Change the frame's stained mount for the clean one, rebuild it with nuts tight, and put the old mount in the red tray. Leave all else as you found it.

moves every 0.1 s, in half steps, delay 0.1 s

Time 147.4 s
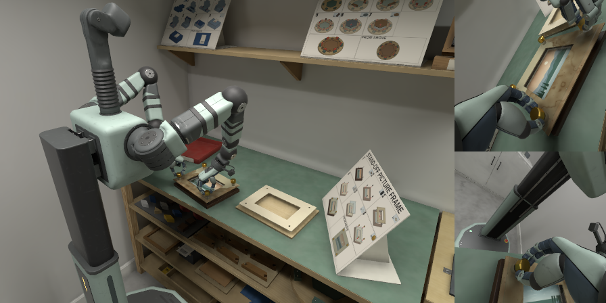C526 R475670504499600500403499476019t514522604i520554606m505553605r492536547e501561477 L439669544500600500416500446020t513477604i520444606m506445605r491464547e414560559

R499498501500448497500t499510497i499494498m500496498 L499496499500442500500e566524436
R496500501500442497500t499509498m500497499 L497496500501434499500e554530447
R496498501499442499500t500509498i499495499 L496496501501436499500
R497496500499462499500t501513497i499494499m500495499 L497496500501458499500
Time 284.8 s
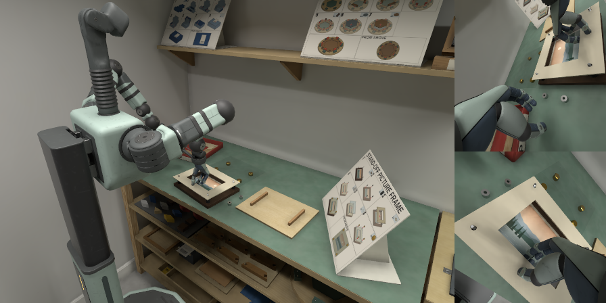C526 R461674526458584467564554555011t513529605i520553606m505552605r492534554e493575486 L430661578500600500401500484032t513483604i520438605m506439605r492467556e367553577

R499500499
R499502499
R498506496
hold
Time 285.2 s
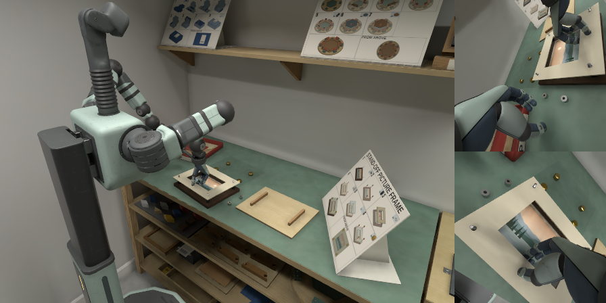C526 R461675526458584467564554555011t513529605i520553606m505552605r492534554e493576486 L430661578500600500401500484032t513483604i520438605m506439605r492467556e367553577

hold
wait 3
R500502497i500499500
R500506497i500499500
R500508497t500499500i500501500m500501500
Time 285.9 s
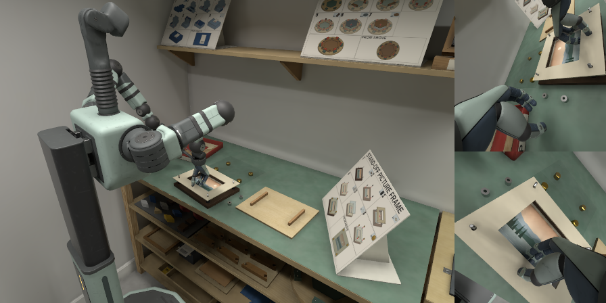C526 R461676526458584467564554555011t513529605i520553606m505552606r492534554e493577486 L430661578500600500401500484032t513483604i520438605m506439605r492467556e367553577

R500506497
Rt500498500i500502500m500502500
R501500499t500497500
R504500501t500495500i500504500m500504500
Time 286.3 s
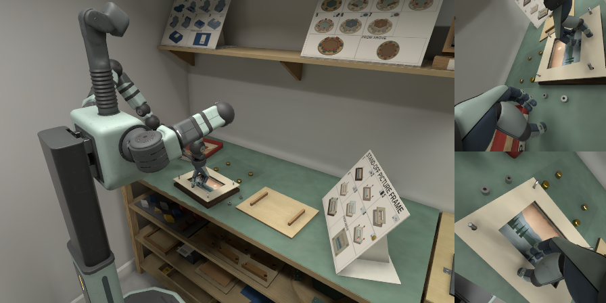C526 R461677526458584467564554555015t513527604i520555606m505554606r492534554e493577487 L430661578500600500401500484032t513483604i520438605m506439605r492467556e367553577

R509498505t500497500i500503500
R512498508i500501500
R513498510t500499500i500499500m500500499
R512496508m500499500r500500501
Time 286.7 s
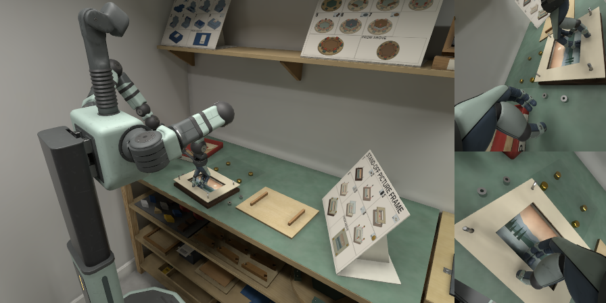C526 R463677528458585467564553555020t513524604i520557606m505557606r492534554e492577487 L430661578500600500401500484032t513483604i520438605m506439605r492467556e367553577

R510492507i500499500m500499500
R507480504e504498496
R503472500r500500501e503490494
R500480497
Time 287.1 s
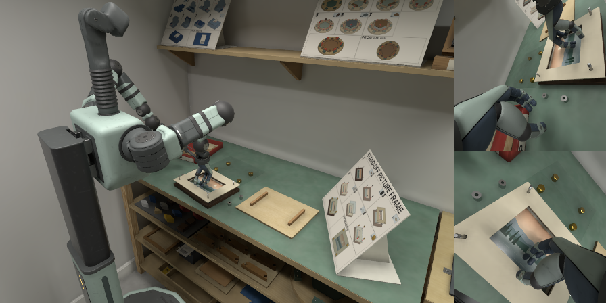C526 R465674530458585467564553555020t513524604i520556606m505556606r492534555e493576486 L430661578500600500401500484032t513483604i520438605m506439605r492467556e367554577

R500492497
hold
hold
hold
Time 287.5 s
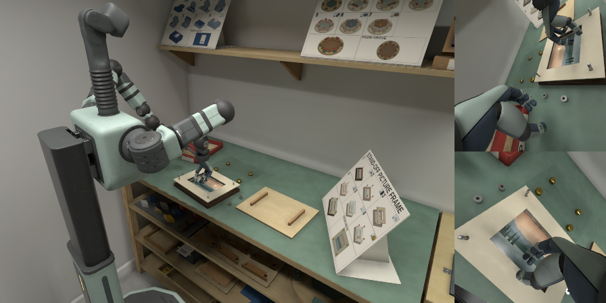C526 R465673530458584467564553555020t513523604i520556606m505556606r492534555e493575486 L430661578500600500401500484032t513483604i520438605m506439605r492467556e367554577

hold
R504474493t500496500i500502500m500503500 L507500490500508500500
R510454490501498499500t500493500i500505500m500506500 L514502483500516500500
R521456481507488496500t500494500m500505500 L518504478500520500500
R533470471514474494500 L521504475500524500500
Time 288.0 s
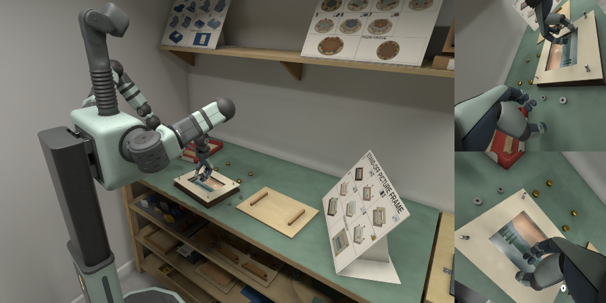C526 R466667529460585467564552556028t513519605i520559606m505560606r492534555e495570482 L432661576501600500400500491032t513483604i520438605m506439605r492467556e370554577

R543482463521460492500 L523504472500528500500
R548492458527450489500 L525506474500530500500
R554498452529446489500e554504408 L521510478501530501500
R559498449529444489500e558514387 L516512480500530500500
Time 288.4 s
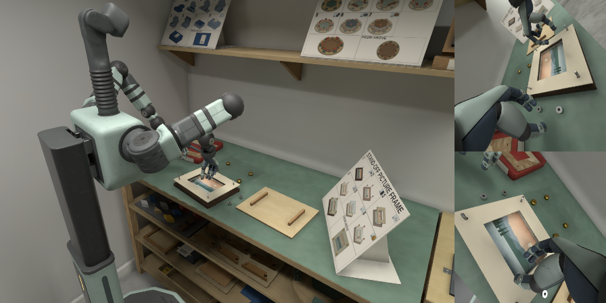C526 R476664521476593471545537581032t512517604i520561606m505562606r492534555e504566465 L437663571500600500401500512032t513483604i520438605m506439605r492467556e376556578

R562500446529444489500 L515516481500520500500
R561500447531444488500 L512520484500508500500
R555500453529444486500 L510520487
R547500459528446488500 L504520493
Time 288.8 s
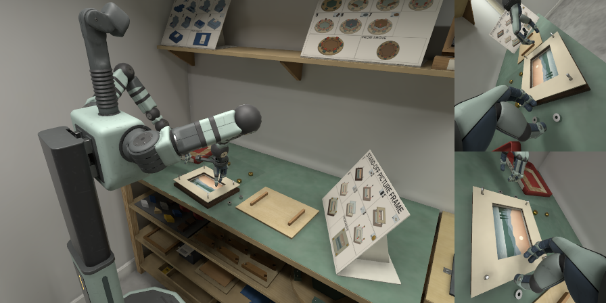C526 R490664511492599487509514599032t512517604i520561606m505562606r492534555e513571438 L440667568500600500403500524032t513483604i520438605m506439605r492467556e381559579

R539510465522458491500 L500520497
R533522471514474494500 L499520499
R524532481506486497500 L499518499
R512538490 L500514500
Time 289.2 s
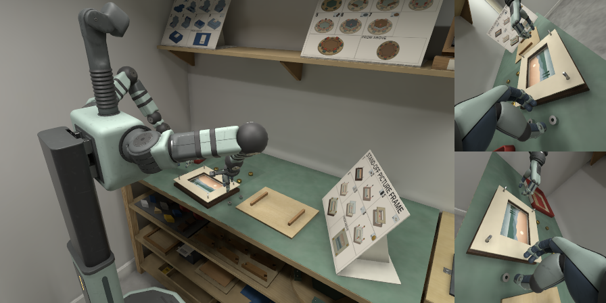C526 R498668505500600500483500599032t512517604i520561606m505562606r492534555e514577425 L441671567500600500403500524032t513483604i520438605m505439605r492467556e383563580

R504534496 L499510499
R499524499 L499506499
R499512499
hold
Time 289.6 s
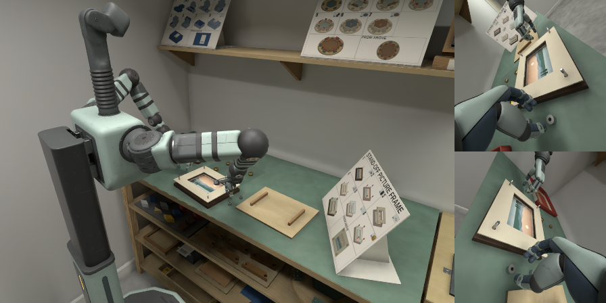C526 R500674504500600500482500598032t512517604i520561606m505562606r492534555e514580427 L441673567500600500403500524032t513483604i520438605m505439605r492467556e384564580

hold
hold
R497498500 L497500500
hold
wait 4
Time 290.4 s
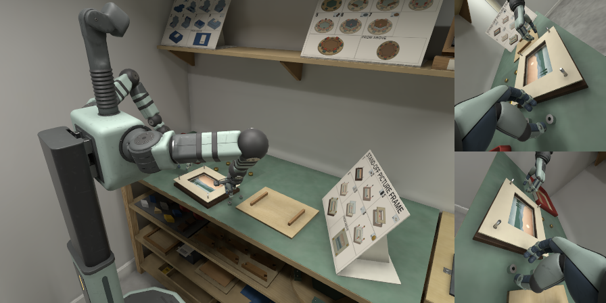C526 R500674504500600500482500598032t512517604i520561606m505562606r492534555e514580427 L441673567500600500403500524032t513483604i520438605m506439605r492467556e384565580

R497498500
R496498502
hold
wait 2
R499520501 L497518497
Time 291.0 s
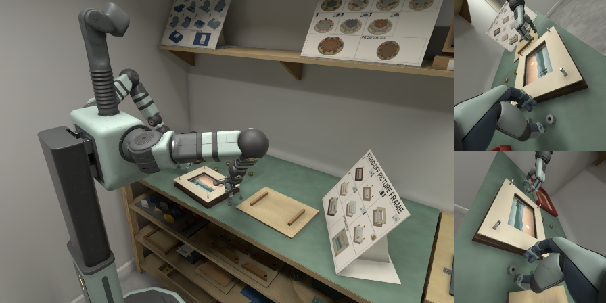C526 R499674504500600500482500598032t512517604i520561606m505562606r492534555e514580427 L441674567500600500403500524032t513483604i520438605m506439605r492467556e384564580

R499540504e505532515 L496540496
R499548504e505536515 L494546497
R500542503e503526517 L496540499
R499530501 L497530497
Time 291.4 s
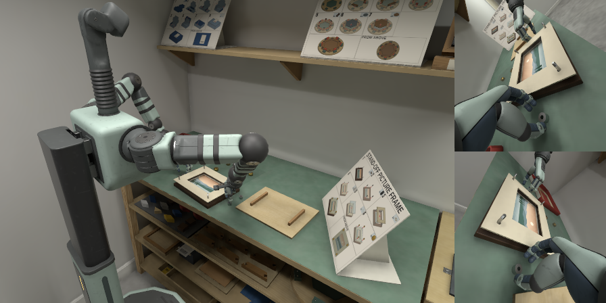C526 R500682505500600499482500598032t512517604i520561606m505562606r492534555e515586431 L440681567500600500403500524032t513483604i520438605m506439605r492467556e387572582

R497520497501500499500 L497520497
R497510497 L497510497
hold
Ri500501499 Li500499500
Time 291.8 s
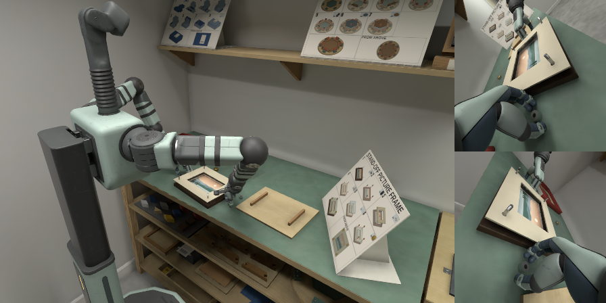C526 R500686505500600501482500598031t512517604i520561606m505562606r492534555e515588432 L440685567500600500403500524031t513483604i520439605m505439605r492467556e387574582

hold
Ri500502499
Li500499500m500499500
Ri500504500
Li500498500
Rt500501501i501502501m500498500 Lt500498500i500501500m500501500
Rt500504500i501498501m500495500 L497502500t500495500i500504500m500504500
R499502499i500497501m500495500
Rt500506500i500495500m500495500 Li500504500m500504500
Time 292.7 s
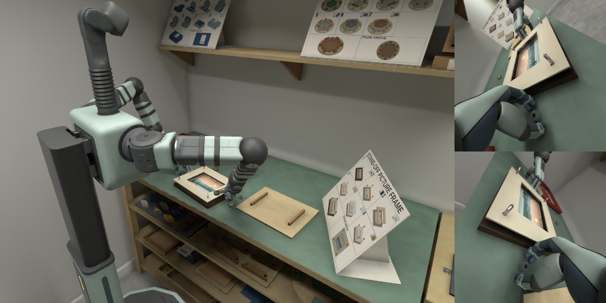C526 R500686505500600500482500598029t512518605i520559605m505559605r492534555e515588432 L440685567500600500403500524028t513481604i520440605m505441605r492467556e387574582

Ri500494500m500495500 L497502500t500495500i500504500m500504500
Rt500505500i500494500m500495500 Li500504500m500504500
R499504499t500506500i500494500m500494500 Lt500495500i500505500m500504500
Rt500507500i500494500m500494500 Lt500495500i500505500m500504500
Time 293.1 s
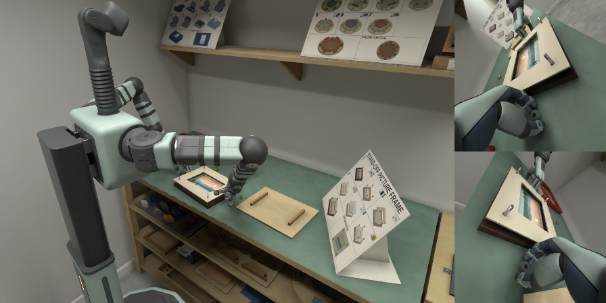C526 R499686505500600500482500598020t512521605i520553606m505553606r492534555e515588432 L440685567500600500403500524021t513478605i520444605m505445605r492467556e387574582

Rt501508500i500495500m500495500 Lt500495500i500505500m500504500
Rt501509499 Lt500494499i500505500m500505500
Rt501508498i500497499m500498499 Lt500493499i500505500m500504500
Rt502514496i499495498m500496498r500500499 Lt500492499
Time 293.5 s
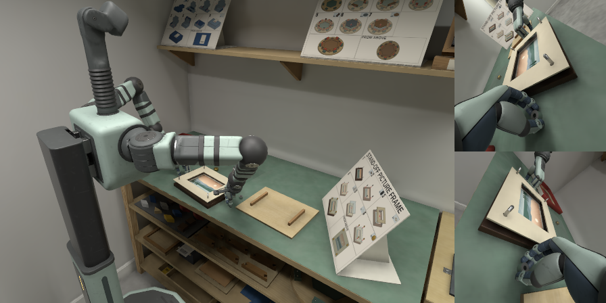C526 R499685505501600500482500598013t512522606i520548606m505548606r492534555e515587432 L440685567500600500403500524013t512476605i520450605m505450605r492467556e388574582

Rt502518495i498493498m500493497r500500497 Lt501493498i499502499m500502499r500500499
Rt502519494i498493497 Lt501488496i499503498m499504497r500500498
Rm500493497 Lt502483494i498506497m499506496r500500497
R499502499i499493497r500500498
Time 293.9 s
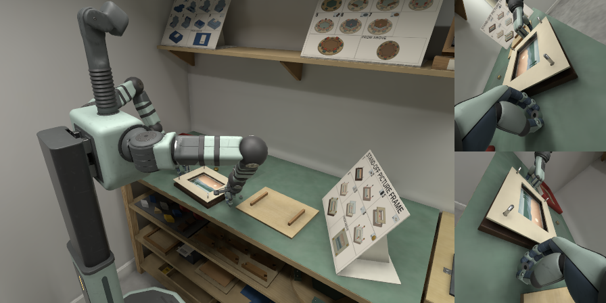C526 R499686505501600500482500598010t512524605i520546605m505547605r492534553e515588432 L440685567500600500403500524010t513474604i520451605m505451605r492466554e388574582

Rr500500498 L499500501t501486496r500500498
Rr500500498 Lr500500498
R500500497 L499498501r500500498
Rm499493496r500500498
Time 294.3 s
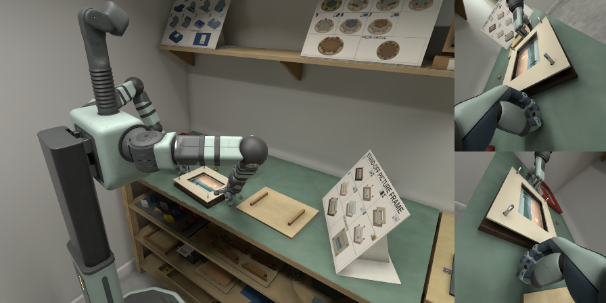C526 R500686505500600500482500598009t512525605i520547605m506547605r492534551e515587432 L440685567500600500403500524009t513473604i520451605m505451604r492466552e387574582

Lt500487496i499507498m500506498r500500498
R500498497
Rr500501498 L499496499
R499494499 L499492499m500507497r500499498
